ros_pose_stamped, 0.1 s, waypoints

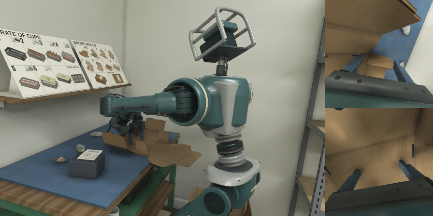R 572 -51 27, 1 0 -100, 19 -98 0, 110. L 604 114 75, 51 10 -85, 83 17 52, 84. Base. Camera -436 928 518, 63 -75 -19, -76 -65 6
right_pose: {position: {x: 0.5725, y: -0.0510, z: 0.0269}, orientation: {x: -0.995, y: -0.097, z: -0.004, w: 0.000}}
right_gripper: {position: 0.1099}
left_pose: {position: {x: 0.6038, y: 0.1141, z: 0.0748}, orientation: {x: 0.608, y: 0.745, z: 0.211, w: 0.173}}
left_gripper: {position: 0.0836}
base: {forward: 0.0000, left: 0.0000, turn_left: 0.000}

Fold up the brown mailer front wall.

right_pose: {position: {x: 0.5725, y: -0.0506, z: 0.0177}, orientation: {x: -0.996, y: -0.093, z: -0.005, w: 0.000}}
right_gripper: {position: 0.1100}
left_pose: {position: {x: 0.5941, y: 0.1110, z: 0.0741}, orientation: {x: 0.613, y: 0.748, z: 0.199, w: 0.161}}
left_gripper: {position: 0.0823}
base: {forward: -0.0001, left: 0.0001, turn_left: 0.000}
